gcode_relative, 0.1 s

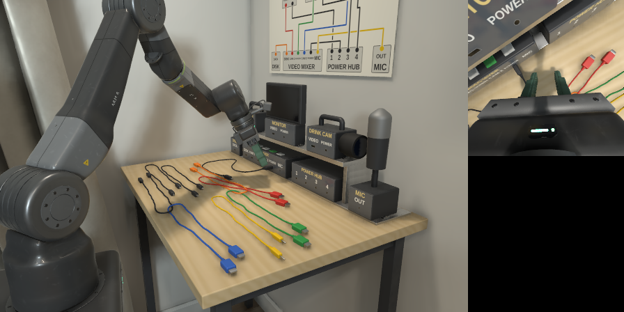R 610 305 76, 41 -14 -90, -33 -94 0, 35. Base. Camera 207 -629 375, 30 91 -27, 95 -32 -3

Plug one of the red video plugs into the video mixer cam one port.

G91 G1 X-4.3 Y-14.6 Z1.5 A-0.1 B-0.1 C-7.2 S34.8
